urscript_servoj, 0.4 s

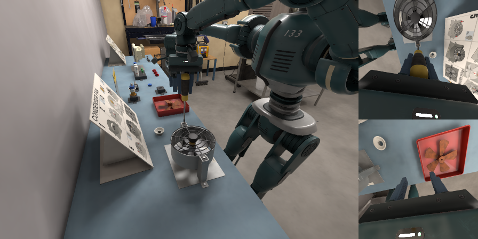R joints 102 62 -107 115 -88 82 53, 410 -273 180, 0 -1 -100, -2 -100 1, 58. L joints 123 1 -118 86 -54 72 141, 431 -40 263, 2 3 -100, 94 -33 0, 29. Torso joints 443. Base. Camera 623 483 508, -26 -79 -56, -95 31 0
servoj([1.7867, 1.0781, -1.8648, 2.0048, -1.5288, 1.4397, 0.9258]) # right
rq_move(120) # right
servoj([2.1547, 0.0150, -2.0552, 1.5013, -0.9403, 1.2486, 2.4638]) # left
rq_move(188) # left
set_torso([0.443])
set_base([0.000, 0.000, 0.0000])

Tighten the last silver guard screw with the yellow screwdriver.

servoj([1.7860, 1.0769, -1.8649, 2.0026, -1.5283, 1.4396, 0.9247]) # right
servoj([2.1454, 0.0132, -2.0621, 1.5041, -0.9473, 1.2369, 2.4662]) # left
rq_move(255) # left
set_base([0.000, 0.000, 0.0001])
